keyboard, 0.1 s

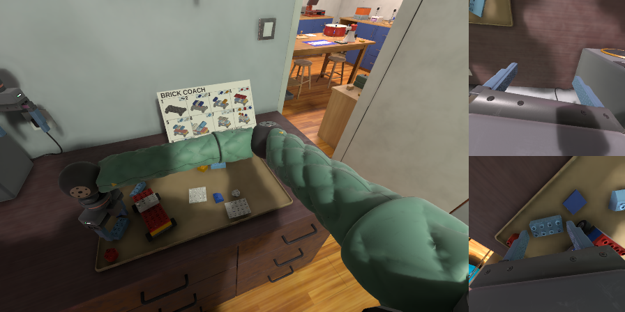R -363 566 315, 0 100 0, 11 0 99, 75. L -649 345 505, 0 100 0, -98 0 -21, 110. Camera 606, 0 66 75, 100 -1 0

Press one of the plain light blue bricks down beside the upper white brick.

R> f4
